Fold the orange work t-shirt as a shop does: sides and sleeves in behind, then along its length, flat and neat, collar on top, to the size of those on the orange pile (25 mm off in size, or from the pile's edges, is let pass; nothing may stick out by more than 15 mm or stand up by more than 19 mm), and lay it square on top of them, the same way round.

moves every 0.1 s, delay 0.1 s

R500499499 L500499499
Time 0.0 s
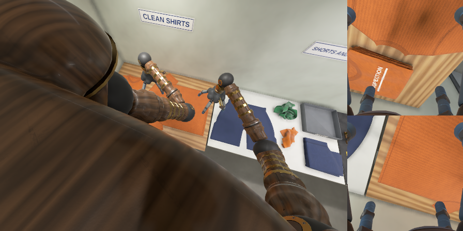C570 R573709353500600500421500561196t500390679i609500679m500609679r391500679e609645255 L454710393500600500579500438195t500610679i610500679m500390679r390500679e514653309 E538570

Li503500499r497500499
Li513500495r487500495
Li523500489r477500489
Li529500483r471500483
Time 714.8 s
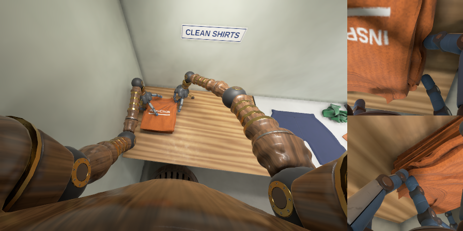C560 R508722417468594490406468491000t500495681i616500677m500513682r384500677e573612338 L443723404512599498421509439175t500554676i638500662m500360661r440500679e431662301 E505560

L504496499
hold
hold
hold
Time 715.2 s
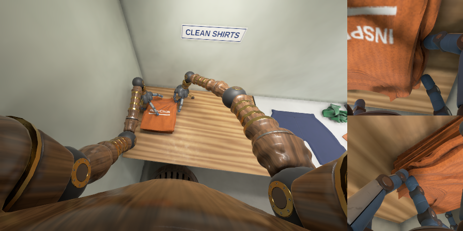C560 R508722417468594490406468491000t500495681i616500677m500513682r384500677e573612338 L444722404512599498421509439175t500554676i638500662m500360661r440500679e431662301 E505560

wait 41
L502497498
L503495498
L504495498
L504496499
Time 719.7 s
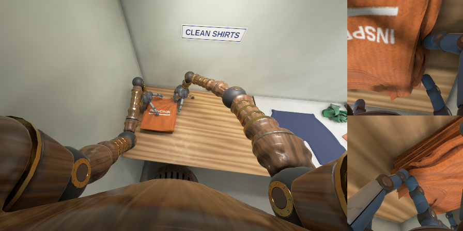C560 R508722417468594490406468491000t500495681i616500677m500513682r384500677e573612338 L445721404512599498421509439175t500554676i638500662m500360661r440500679e431662301 E505560

L505496499
L505496499
L504498498
L504499498
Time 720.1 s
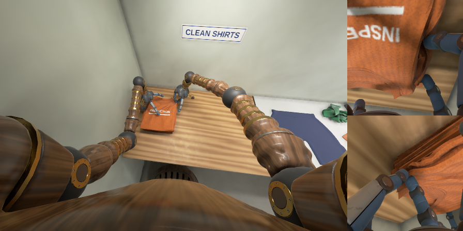C560 R508722417468594490406468491000t500495681i616500677m500513682r384500677e573612338 L446719404512599498421509439175t500554676i638500662m500360661r440500679e432662301 E505560

L504500498
L504501499
L503503499
L501503499
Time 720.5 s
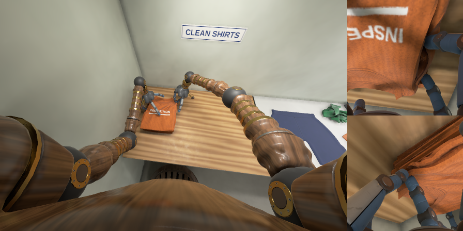C560 R508722417468594490406468491000t500495681i616500677m500513682r384500677e573612338 L448720404512599498421509439175t500555676i638500662m500360661r440500679e432662301 E505560

L500502499
hold
hold
hold
L501496498
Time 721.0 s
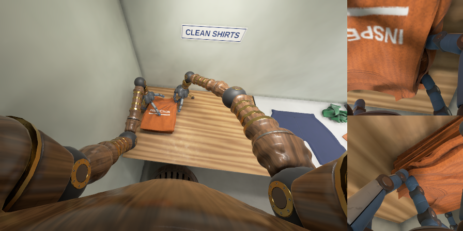C560 R508722417468594490406468491000t500495681i616500677m500513682r384500677e573612338 L448721404512599498421509439175t500554676i638500662m500360661r440500679e432662301 E505560

L501493498
L500490498
L499488498
L498487497
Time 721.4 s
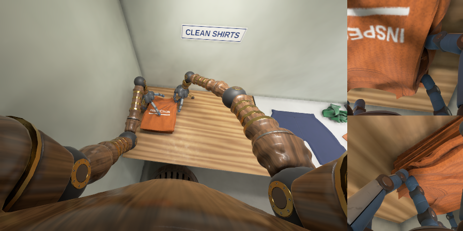C560 R508722417468594490406467491000t500495681i616500677m500513682r384500677e573612338 L448719404512599499421509439175t500554676i638500662m500360661r440500679e432662301 E505560

L498487496
L497488495
L496489494
L495491493
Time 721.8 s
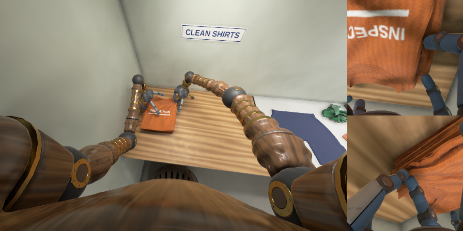C560 R508722417468594490406467491000t500495681i616500677m500513682r384500677e573612338 L447713402512599499421509439175t500554676i638500662m500360661r440500679e432662300 E505560

L495494492
L494496492
L494497493
L495498494
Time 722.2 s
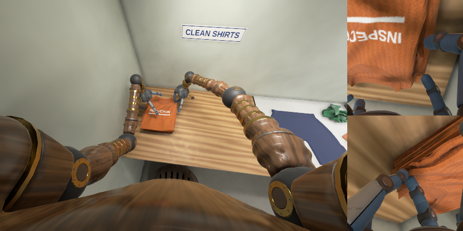C560 R508722417468594490406467491000t500495681i616500677m500513682r384500677e573612338 L444711399512599499421509439175t500554676i638500662m500360661r440500679e431663298 E505560

L497499494
L499499496
hold
hold
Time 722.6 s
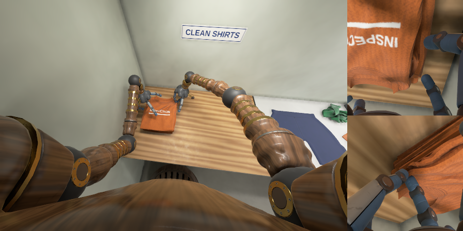C560 R508722417468594490406468491000t500495681i616500677m500513682r384500677e573612338 L442710398512599498421509439175t500554676i638500662m500360661r440500679e431664296 E505560

R501498498
R501497498
R502495498
R502495498
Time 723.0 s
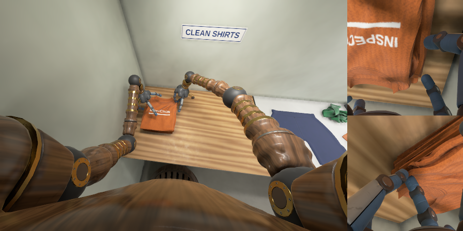C560 R508721417468594490406468491000t500495681i616500677m500513682r384500677e573612338 L442710398512599498421509439175t500554676i638500662m500360661r440500679e431664297 E505560

R502494498
R502494497
R504494497500501500500
R506495496500502500500
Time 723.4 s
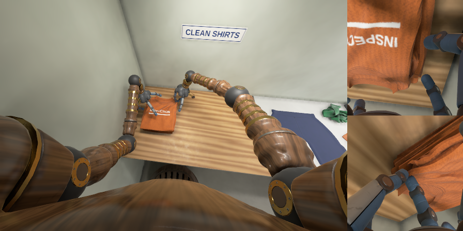C560 R509719417469594490406468491000t500495681i616500677m500513682r384500677e576611338 L442710398512599498421509439175t500554676i638500662m500360661r440500679e431664297 E505560

R507495496500502500500
R507496496500502501500
R507497496500503501500
R506498496
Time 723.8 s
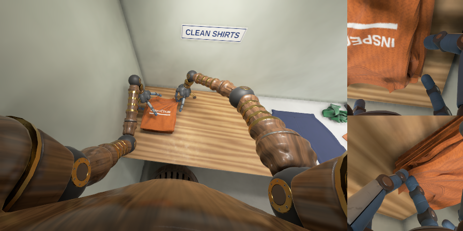C560 R512718416468594491406467494000t500495681i616500677m500513682r384500677e581611338 L442710398512599498421509439175t500554676i638500662m500360661r440500679e431664297 E505560

R505498497500502500500
R504498497e500497501
R504499497500501500500
R504498497
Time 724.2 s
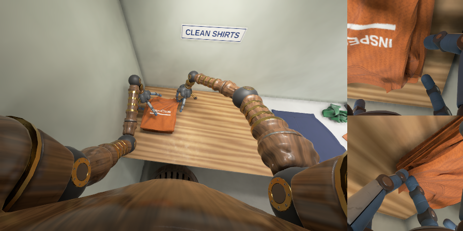C560 R513718415467594492406467497000t500495681i616500677m500513682r384500677e585611337 L442710398512599498421509439175t500554676i638500662m500360661r440500679e431664297 E505560

hold
hold
hold
R500499499
hold
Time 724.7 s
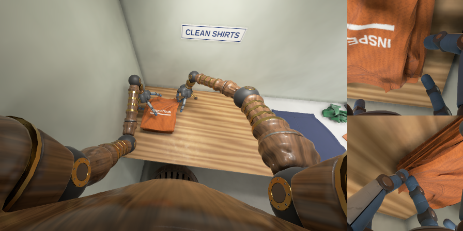C560 R514717415467594492406467497000t500495681i616500677m500513682r384500677e586610337 L442710398512599498421509439175t500554676i638500662m500360661r440500679e431664297 E505560

hold
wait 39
L500501498501501499500
L500503497502502498500
L501505497503502498500
